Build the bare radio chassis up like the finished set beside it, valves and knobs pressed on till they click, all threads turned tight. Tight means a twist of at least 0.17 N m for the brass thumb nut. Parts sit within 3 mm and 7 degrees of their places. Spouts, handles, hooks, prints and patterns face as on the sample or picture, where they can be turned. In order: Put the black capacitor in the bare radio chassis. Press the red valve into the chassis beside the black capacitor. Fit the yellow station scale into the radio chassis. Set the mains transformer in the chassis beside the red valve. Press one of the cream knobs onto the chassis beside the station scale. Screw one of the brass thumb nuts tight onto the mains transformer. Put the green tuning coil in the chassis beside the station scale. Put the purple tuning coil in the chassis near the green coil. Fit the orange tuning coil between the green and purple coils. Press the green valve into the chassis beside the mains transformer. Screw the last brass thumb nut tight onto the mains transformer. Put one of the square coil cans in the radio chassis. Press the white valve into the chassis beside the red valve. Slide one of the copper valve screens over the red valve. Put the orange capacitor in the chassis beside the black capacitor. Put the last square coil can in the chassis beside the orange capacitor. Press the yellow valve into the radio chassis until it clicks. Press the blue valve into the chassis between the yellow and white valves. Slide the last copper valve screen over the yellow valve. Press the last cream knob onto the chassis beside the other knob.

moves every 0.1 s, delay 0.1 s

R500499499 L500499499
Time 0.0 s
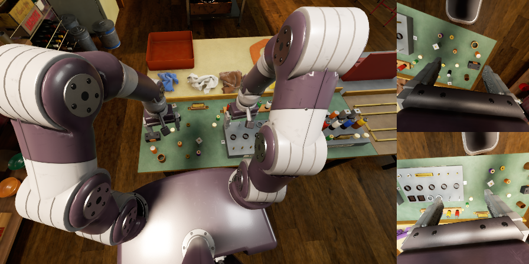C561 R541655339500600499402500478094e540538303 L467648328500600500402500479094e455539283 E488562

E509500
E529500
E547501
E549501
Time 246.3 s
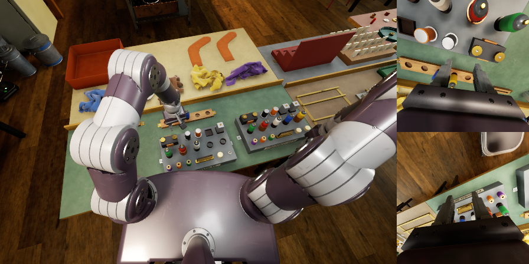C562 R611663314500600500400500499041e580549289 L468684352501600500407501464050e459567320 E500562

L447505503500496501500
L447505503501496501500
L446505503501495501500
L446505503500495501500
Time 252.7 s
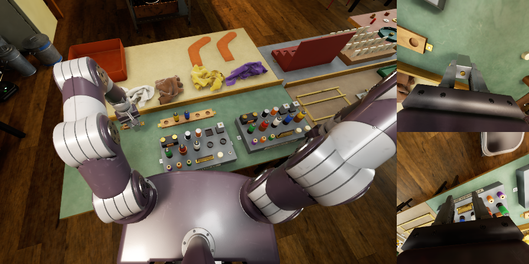C562 R611663314500600500400500499041e580549289 L423688358499600500413499451030e436572322 E500562

L552489497500504499500
L552489497500504499500
L552489497500504499500
L552489498500504499500
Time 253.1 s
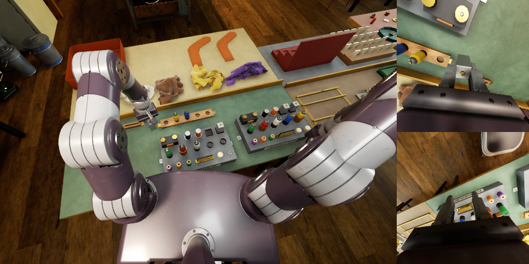C562 R611663314500600500400500499041e580549289 L446683356499600500410499457030e450567321 E500562

L552489498500503499500
L552489498500503499500
L552489497500504499500
L551490497500504499500
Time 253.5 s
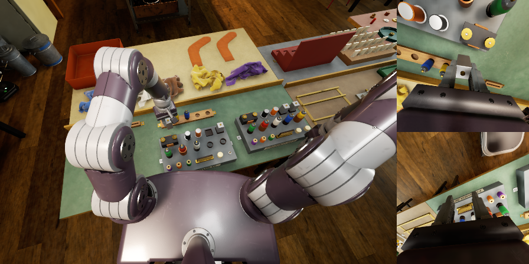C562 R611663314500600500400500499041e580549289 L468679355499600500408499462030e463564318 E500562

L550492497500504499500
L550495498500504499500
L551498498500504499500
L548499498500503499500
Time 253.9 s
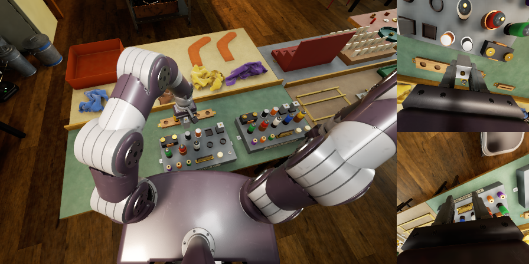C562 R611663314500600500400500499041e580549289 L490676355499600500405499468030e476565316 E500562

L543499498500503499500
L533502497
L524505498500502499500
L518513499
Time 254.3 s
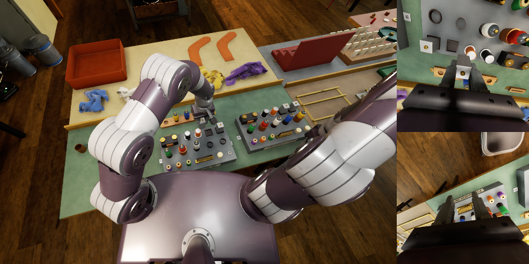C562 R611663314500600500400500499041e579549289 L507677354499600500404499471030e484568315 E500562

L515520499500501499500
L512519499500501499500
L509514499
L504507498
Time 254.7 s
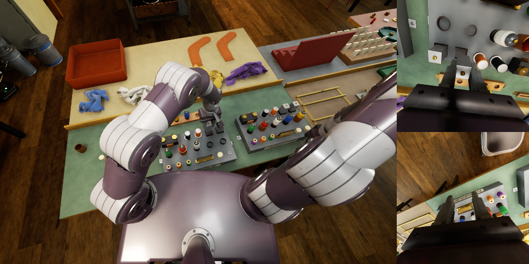C562 R611663314500600500400500499041e579549289 L513685353499600499404499473030e489575317 E500562

hold
L499499499
hold
hold
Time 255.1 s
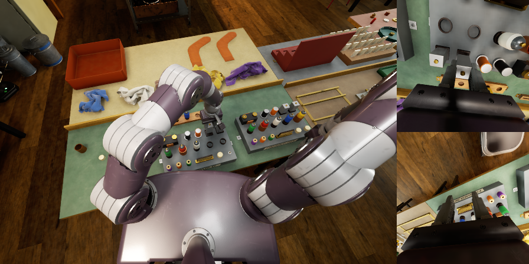C562 R611663314500600500400500499041e579549289 L514686353500600500404500473030e489576317 E500562

hold
hold
L498498498
hold
hold
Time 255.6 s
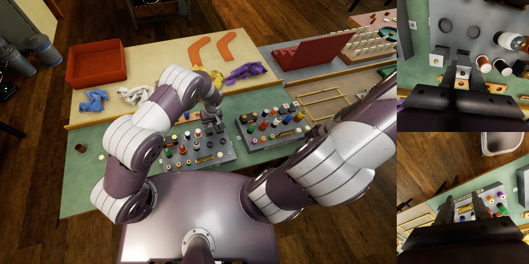C562 R611663314500600500400500499041e579549289 L514686353500600500404500473030e489576317 E500562

hold
L499507499501501500500
L499515499501502500500
L499514499
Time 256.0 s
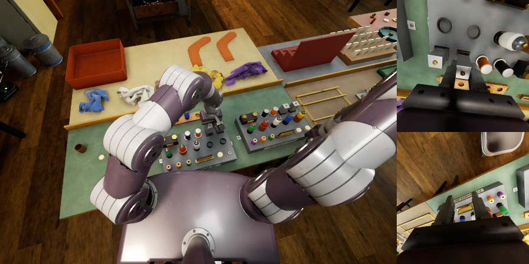C562 R611663314500600500400500499041e579549289 L514689353499600500403499474030e490578318 E500562

L499511499
L499510499
L499511499
L498514499
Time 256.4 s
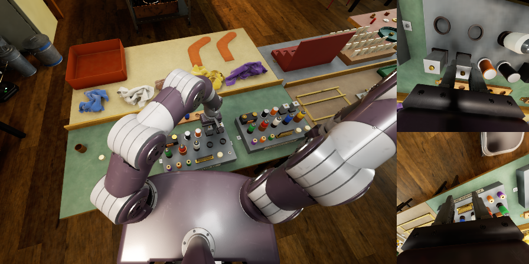C562 R611663314500600500400500499041e579549289 L514693354500600501403500474030e490581320 E500562

L498515499
L498516499
hold
hold
